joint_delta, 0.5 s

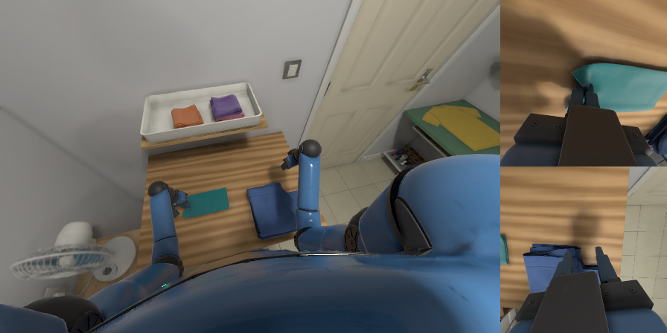R joints 19 4 117 10 -103 -25, 491 -317 943, 34 6 -94, 17 -99 0, 45. L joints 8 9 82 13 -93 -8, 483 226 777, 0 -22 -98, 0 -98 22, 9. Torso joints 717. Base. Camera 97 -18 1630, 53 -14 -84, -26 -97 0

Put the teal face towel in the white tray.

L486493563485451527497 B500500500
